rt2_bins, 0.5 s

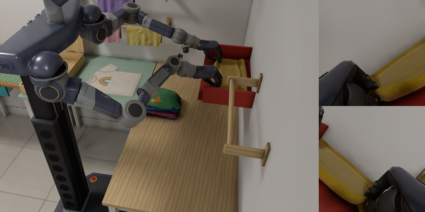R 664 160 1184, 53 12 -84, 82 18 54, 1, tips 16 36 125, 22 52 126, 5 53 127, -13 47 122, -28 49 109. L 671 366 1182, 55 0 -84, -84 0 -55, 2, tips 15 -33 125, 22 -51 126, 1 -49 127, -13 -47 121, -28 -49 110. Base. Camera 599 -979 1982, -13 75 -64, 99 17 0

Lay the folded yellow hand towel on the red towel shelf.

0 125 129 124 128 128 128 130 125 87 138 129 161 134 127 153 131 129 146 127 129 148 128 125 128 124 128 128 128 133 126 167 138 129 94 133 127 101 131 128 109 128 128 108 128 128 128 128
